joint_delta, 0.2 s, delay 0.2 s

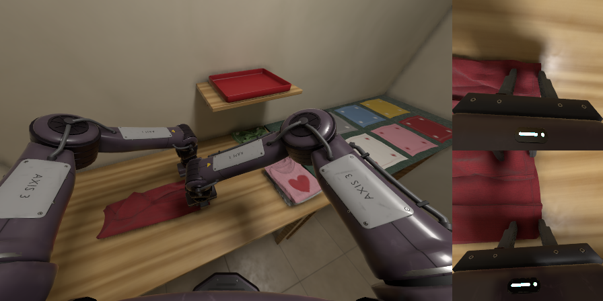R joints 95 -8 -123 86 -53 -7 -16, 443 105 18, 24 10 -97, 36 -93 0, 41. L joints 95 21 -125 74 -58 13 -13, 556 157 16, 0 0 -100, 37 -93 0, 40. Torso joints 729. Base. Head 0 45. Camera 135 1 642, 70 0 -71, 0 -100 0

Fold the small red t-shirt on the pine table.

R497499497497502499499496 L497499499499503499500496 T499
